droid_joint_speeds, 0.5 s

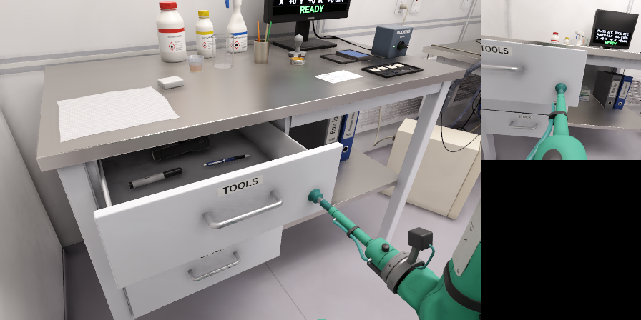R joints 0 9 91 84 98 114 -56, 507 216 45, 71 71 0, 68 -68 27, 0. Torso joints 415. Camera -33 215 457, 81 25 -53, 30 -95 1

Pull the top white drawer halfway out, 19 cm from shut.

[0.12, -0.05, 0.05, 0.04, -0.14, 0.03, -0.05, 1.00, 0.000]
